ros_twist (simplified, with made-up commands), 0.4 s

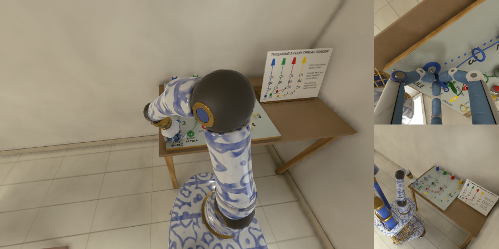R 412 145 796, 18 -31 -93, 46 -81 36, 10, tips 0 -12 132, 12 6 132, -11 6 132. Base. Head -6 51. Camera 15 143 1385, 62 -7 -78, -11 -99 0

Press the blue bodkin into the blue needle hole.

twist: {linear: {x: -0.005, y: 0.017, z: 0.001}, angular: {x: 0.15, y: 0.09, z: 0.00}}
gripper: {position: 0.006}
thumb: {thumb_x: 0.000, thumb_y: 0.000, thumb_z: 0.000}
index: {index_x: 0.000, index_y: 0.000, index_z: 0.000}
middle: {middle_x: 0.000, middle_y: 0.000, middle_z: 0.000}
cmd_vel: {linear: {x: 0.000, y: 0.000}, angular: {z: 0.000}}
head: {pan: 0.00, tilt: 0.00}
